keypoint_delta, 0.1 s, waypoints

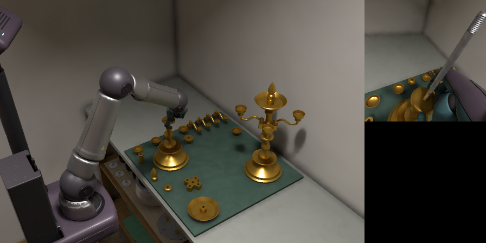R -87 1031 1423, -32 94 9, 30 1 96, 31, tips 14 16 109, 15 79 110, 6 45 62, -10 43 56, -22 42 51. Base. Camera 1258, -2 59 81, 100 3 0

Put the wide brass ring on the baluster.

R500524500505501513496501486t502514497i502485496m500500500r500500500l501499501 B499500500
